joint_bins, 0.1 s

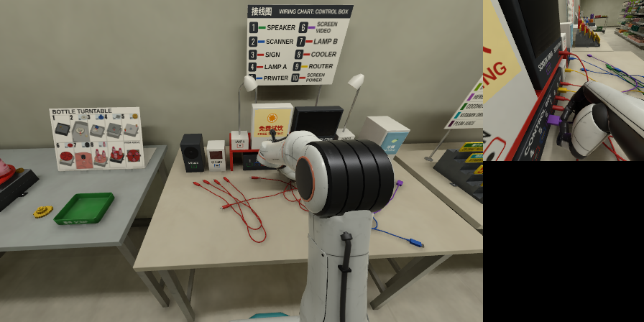R joints -2 20 106 -73 50 140, 731 -108 31, 59 3 -80, -9 -99 -10, 0, tips 21 56 154, 26 75 156, 9 63 93, -14 60 83, -31 58 75. Torso joints 341. Base. Head -3 37. Camera 27 152 622, 80 -4 -60, -5 -100 0

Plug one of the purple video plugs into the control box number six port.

128 127 129 128 128 128 0 128 122 130 127 134 130 128 127 129 128 128 129 128 127 129 128 128 128 128 128 128
